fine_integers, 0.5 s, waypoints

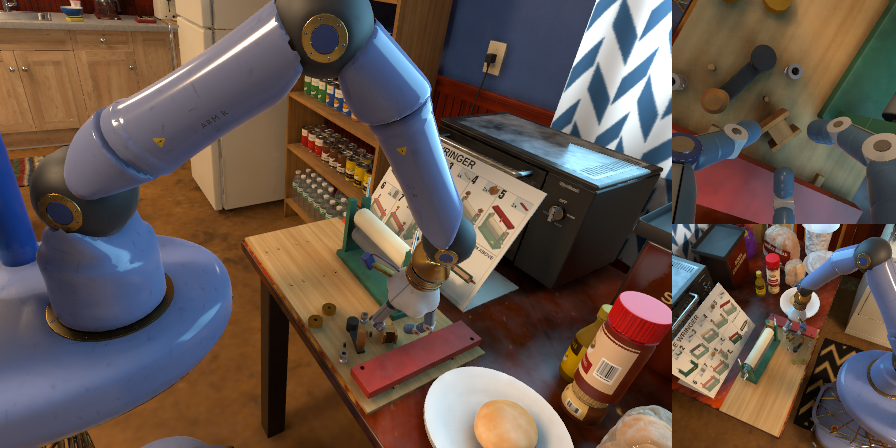R 502 -91 71, 6 35 -94, 99 9 9, 43, tips 0 -30 147, 26 15 146, -26 15 147. Base. Camera 101 -522 606, 44 74 -51, 88 -46 9
50214,-9075,7063,-19492,-21673,-4437,4335,0,-2960,14657,2554,1471,14629,-2601,1486,14692,0,0,0

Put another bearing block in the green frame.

50321,-8300,4928,-19521,-21665,-4440,3799,0,-2760,14657,2354,1371,14629,-2301,1286,14592,23,-20,0
